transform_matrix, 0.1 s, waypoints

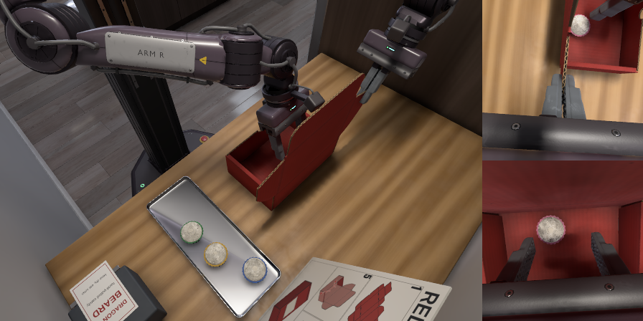R 523 59 912, 31 1 -95, 2 -100 0, 66. L 578 218 983, -4 -45 -89, -100 0 5, 2. Base. Camera 743 -278 1448, -42 36 -84, 69 72 -4
right matrix: 0.949 0.016 0.314 0.523 0.015 -1.000 0.005 0.059 0.314 0.000 -0.949 0.912; gripper: 0.066
left matrix: 0.025 -0.999 -0.039 0.578 -0.891 -0.005 -0.455 0.218 0.454 0.046 -0.890 0.983; gripper: 0.002
base: 0.000 0.000 0.000

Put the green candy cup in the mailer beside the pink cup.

right matrix: 0.950 0.008 0.311 0.503 0.007 -1.000 0.004 -0.063 0.311 -0.001 -0.950 0.915
left matrix: 0.030 -0.999 -0.042 0.578 -0.891 -0.008 -0.454 0.218 0.453 0.051 -0.890 0.983; gripper: 0.000
base: 0.000 0.000 -0.001
